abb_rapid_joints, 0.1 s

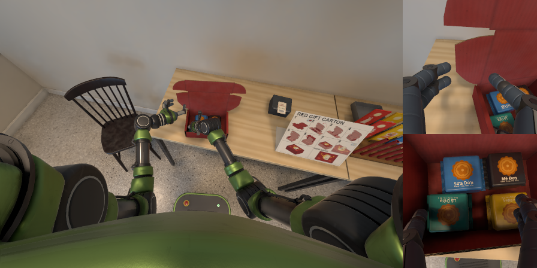R joints -29 6 88 22 -58 102, 553 36 866, 47 -9 -88, 0 -99 11, 126, tips 0 -75 146, 12 74 147, -12 74 147. L joints 11 -4 101 70 -72 28, 613 169 996, 90 -24 -38, -26 -97 0, 56, tips 0 37 145, 12 -36 147, -12 -36 147. Torso joints 709. Base. Camera 96 5 1694, 44 3 -90, 7 -100 0
T_ROB_R: MoveAbsJ [-29.5,5.9,88.5,22.0,-57.6,101.9], vmax, fine, tool0;
T_ROB_R: g_MoveTo 126.1;
T_ROB_R: Set_thumb [0.0,-74.7,145.8];
T_ROB_R: Set_index [11.5,74.3,146.8];
T_ROB_R: Set_middle [-11.5,74.1,146.5];
T_ROB_L: MoveAbsJ [11.2,-4.0,101.4,69.7,-71.7,28.3], vmax, fine, tool0;
T_ROB_L: g_MoveTo 56.1;
T_ROB_L: Set_thumb [0.0,37.3,145.3];
T_ROB_L: Set_index [11.5,-36.0,146.6];
T_ROB_L: Set_middle [-11.5,-35.7,146.6];
Set_torso [709.0];
Set_base [0.0,0.0,0.0];

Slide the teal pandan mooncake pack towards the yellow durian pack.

T_ROB_R: MoveAbsJ [-29.6,6.2,86.4,22.6,-55.7,101.1], vmax, fine, tool0;
T_ROB_R: Set_thumb [0.0,-74.2,145.7];
T_ROB_R: Set_index [11.5,73.9,146.7];
T_ROB_R: Set_middle [-11.5,73.3,146.4];
T_ROB_L: MoveAbsJ [11.3,-4.0,101.3,69.7,-71.7,28.3], vmax, fine, tool0;
T_ROB_L: Set_thumb [0.0,37.2,145.2];
T_ROB_L: Set_index [11.5,-36.3,146.6];
T_ROB_L: Set_middle [-11.5,-36.3,146.9];
